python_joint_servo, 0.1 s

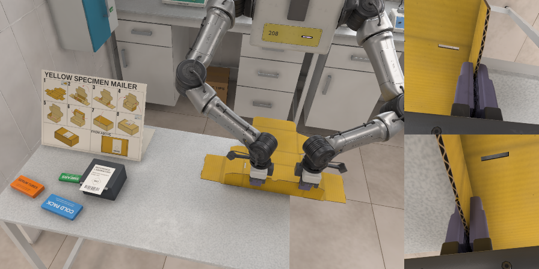R joints 68 17 -101 80 71 -69 -22, 515 -48 866, 0 1 -100, -100 -1 0, 3. L joints 54 27 -78 88 59 -84 -31, 514 116 887, 0 0 -100, 100 0 0, 3. Torso joints 452. Base. Camera 1250 -115 1758, -72 -13 -69, -20 98 2
right.servo_j([1.178, 0.304, -1.771, 1.395, 1.242, -1.203, -0.388])
right.gripper.move(0.003)
left.servo_j([0.947, 0.475, -1.360, 1.533, 1.027, -1.462, -0.537])
left.gripper.move(0.003)
torso.move(0.452)
base.move(0.000, 0.000, 0.000)

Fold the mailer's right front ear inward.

right.servo_j([1.179, 0.299, -1.774, 1.394, 1.233, -1.204, -0.381])
right.gripper.move(0.000)
left.servo_j([0.947, 0.474, -1.362, 1.533, 1.025, -1.461, -0.540])
left.gripper.move(0.032)
